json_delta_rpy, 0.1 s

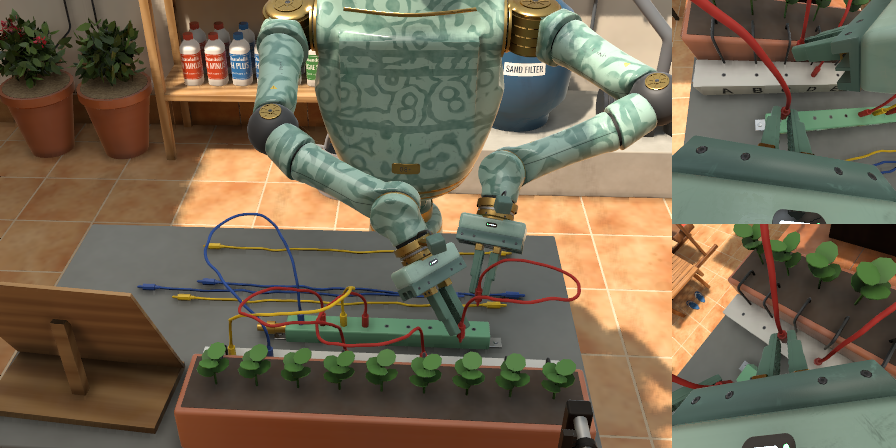R 639 95 122, 50 50 -71, 70 -71 -1, 11. L 535 137 115, 69 -19 -70, -26 -97 0, 11. Base. Camera 1610 26 993, -81 -10 -57, -10 99 -3

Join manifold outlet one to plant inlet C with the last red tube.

{"right": {"position": {"x": 0.6, "y": 1.2, "z": -7.9}, "grip": 0.00}, "left": {"position": {"x": 2.2, "y": -1.2, "z": -8.0}, "grip": 0.00}}
